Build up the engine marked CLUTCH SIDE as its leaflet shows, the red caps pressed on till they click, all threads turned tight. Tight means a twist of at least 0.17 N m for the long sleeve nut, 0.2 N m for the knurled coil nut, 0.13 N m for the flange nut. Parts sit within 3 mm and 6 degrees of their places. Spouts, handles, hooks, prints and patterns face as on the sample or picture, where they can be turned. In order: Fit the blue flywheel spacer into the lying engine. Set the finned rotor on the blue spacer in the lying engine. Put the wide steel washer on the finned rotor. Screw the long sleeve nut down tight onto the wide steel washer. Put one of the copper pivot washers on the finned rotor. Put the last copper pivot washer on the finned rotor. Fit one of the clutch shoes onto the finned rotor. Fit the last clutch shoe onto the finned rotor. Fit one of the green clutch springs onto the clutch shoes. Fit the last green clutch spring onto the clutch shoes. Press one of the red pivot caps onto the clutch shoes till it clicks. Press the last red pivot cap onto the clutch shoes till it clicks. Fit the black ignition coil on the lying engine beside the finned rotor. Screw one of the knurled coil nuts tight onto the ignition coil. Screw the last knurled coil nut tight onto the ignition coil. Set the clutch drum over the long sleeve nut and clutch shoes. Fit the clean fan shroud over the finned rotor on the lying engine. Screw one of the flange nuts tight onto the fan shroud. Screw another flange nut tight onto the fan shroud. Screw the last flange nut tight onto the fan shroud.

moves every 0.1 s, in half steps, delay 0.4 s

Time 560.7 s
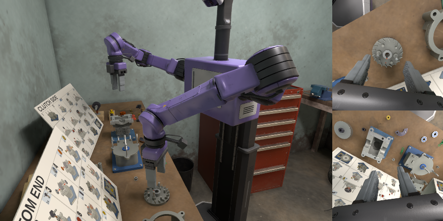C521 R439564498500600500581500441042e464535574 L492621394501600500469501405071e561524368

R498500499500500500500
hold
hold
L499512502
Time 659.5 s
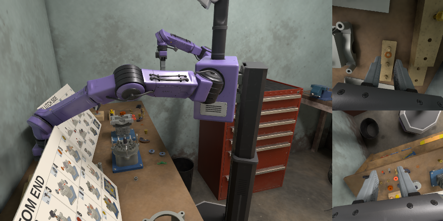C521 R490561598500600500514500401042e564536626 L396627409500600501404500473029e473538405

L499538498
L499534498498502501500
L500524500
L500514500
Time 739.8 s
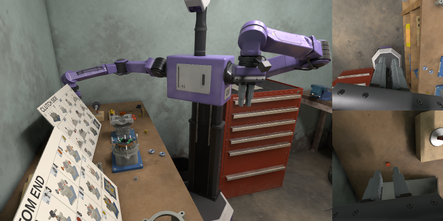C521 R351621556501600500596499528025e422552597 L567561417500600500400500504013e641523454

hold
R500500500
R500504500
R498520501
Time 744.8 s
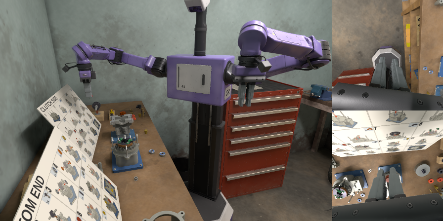C521 R404577494500600501463499593012e418531575 L567561417500600499400500504013e641523454

R580538404497454499500
R578538405497454499500
R579538406497454499500
R579538406497454499500
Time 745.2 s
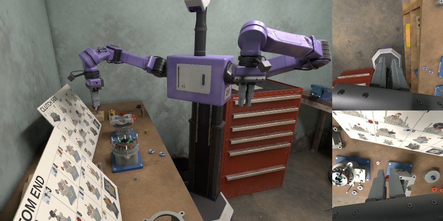C521 R418584477500600501438499579012e419529561 L567561417500600499400500504013e641523454

R579536406497454499500e531518400
R576536406498456501500e537524401
R574534409497458499500e539530409
R564530424497464499500
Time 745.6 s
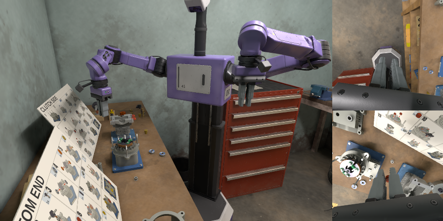C521 R432590461500600501419500558012e422529544 L567561417500600499400500504013e641523454

R550524443497472499500
R526514466
hold
R501500497
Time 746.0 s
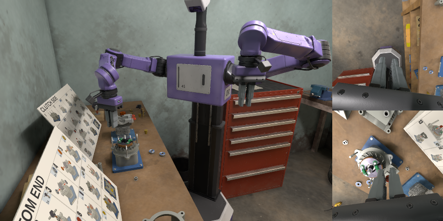C521 R444595447500600501407500538012e427532530 L567561417500600499400500504013e641523454

R500500500
hold
R502502499500498500500
R502516499
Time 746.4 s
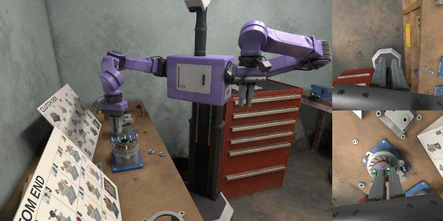C521 R449598441500600500404500529012e432534523 L567561417500600500400500504013e641523454

R500530500
R498544501
R498548501
R500540500
R500530500
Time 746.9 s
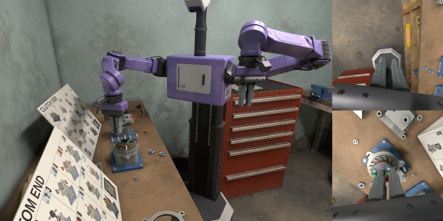C521 R449598441500600500404500528012e432534523 L567561417500600500400500504013e641523454

R500522500
R501518502
R500512500
hold
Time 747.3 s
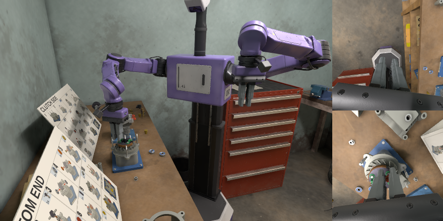C521 R449607441500600500404500528012e431538522 L567561417500600500400500504013e641523454

hold
hold
R502502499500500500510
R502502499500500500506
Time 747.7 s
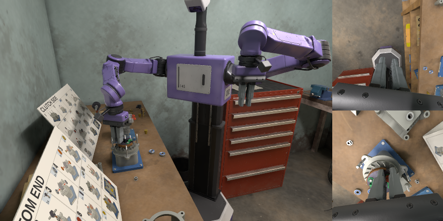C521 R449610441500600500404500528012e431539522 L567561417500600500400500504013e641523454

hold
hold
R499494503
R499486503
R499480503
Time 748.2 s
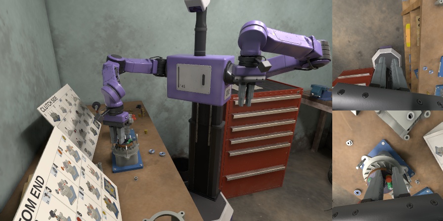C521 R449610441500600500404500528021e432539522 L567561417500600500400500504013e641523454

R499476503
R500480504e496498505
hold
R501496502
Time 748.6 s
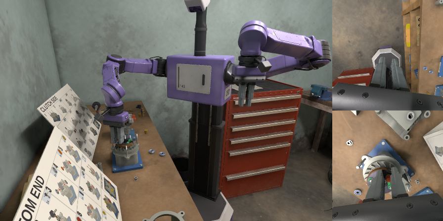C521 R449609441500600500404500528018e431538522 L567561417500600500400500504013e641523454

hold
hold
R500500500500500500482
hold
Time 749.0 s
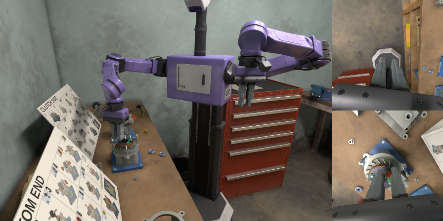C521 R449606442500600500404500528018e431538523 L567561417500600500400500504013e641523454

hold
hold
R500506500
R500514500
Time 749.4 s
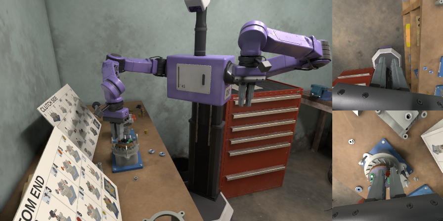C521 R449606442500600500404500528000e431538523 L567561417500600500400500504013e641523454

R500524500
R500528500
R500528500
R500538500
R500544500
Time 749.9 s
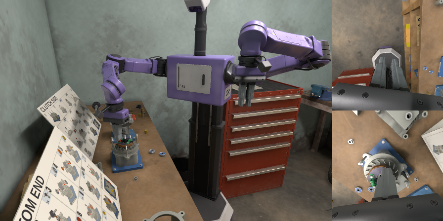C521 R449608442500600500404500528000e431539523 L567561417500600500400500504013e641523454

hold
hold
hold
R500548500
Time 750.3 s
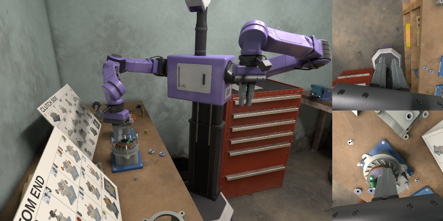C521 R449608442499600499404500528000e431539522 L568561418500600499400500504013e641523454

R500552500
R500554500
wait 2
R498538501
R498520501
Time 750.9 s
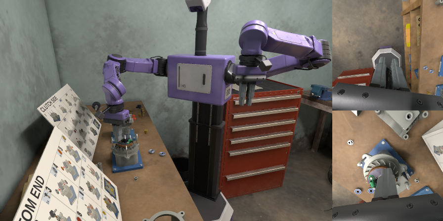C521 R449608442499600499404499528000e431539522 L568561419500600499400500504013e641523454

R500488500
R500456500e500478507
R500422500e501468509
R502404503e503460510
R502416503e506464506
